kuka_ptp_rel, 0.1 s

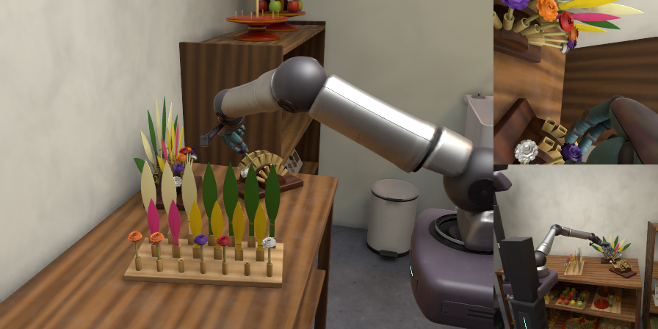R joints 0 65 -53 64 4 32 6, 619 -410 168, -37 -49 -79, 79 -61 1, 15, tips 12 37 125, 23 67 127, 3 67 126, -10 40 66, -21 39 60. Torso joints 683. Base. Camera 222 847 619, 27 -89 -35, -96 -29 -1

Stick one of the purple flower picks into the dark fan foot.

PTP_REL {A1 0.41, A2 0.38, A3 0.20, A4 0.22, A5 0.06, A6 -0.75, A7 -0.01}
GRIP(0.1)
